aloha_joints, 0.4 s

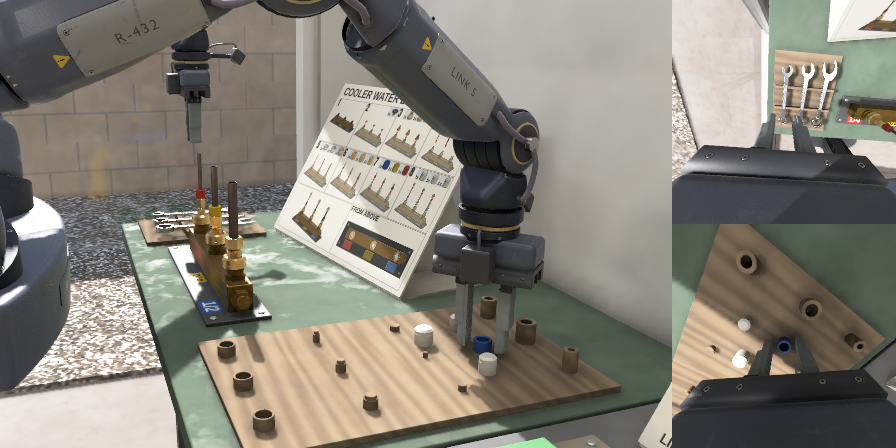R joints 7 65 10 64 -36 56 -21, 611 -204 805, 0 0 -100, 64 -77 0, 32. L joints 34 24 -1 89 -19 57 -26, 409 492 949, -1 0 -100, 0 -100 0, 24. Torso joints 529. Base. Camera 195 -843 1131, 34 91 -26, 94 -35 1
[0.596, 0.413, -0.012, 1.561, -0.339, 0.994, -0.448, 0.22, 0.123, 1.130, 0.171, 1.115, -0.625, 0.983, -0.367, 0.29, 0.529, 0.000, 0.000, 0.000]

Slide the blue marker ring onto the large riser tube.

[0.596, 0.413, -0.012, 1.560, -0.339, 0.994, -0.448, 0.22, 0.122, 1.130, 0.171, 1.116, -0.625, 0.984, -0.367, 0.15, 0.529, 0.000, 0.000, 0.000]
